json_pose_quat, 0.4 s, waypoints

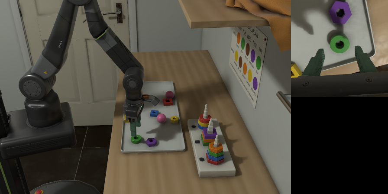R 411 -212 867, 0 0 -100, -52 -86 0, 57. Base. Camera 154 -1232 1619, 25 83 -50, 95 -30 -3
{"arm": {"position": [0.411, -0.212, 0.867], "rotation": [0.001, -0.963, 0.268, 0.002], "gripper": 0.057}, "base": [0.000, 0.000, 0.000]}

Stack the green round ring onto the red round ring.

{"arm": {"position": [0.410, -0.213, 0.819]}}
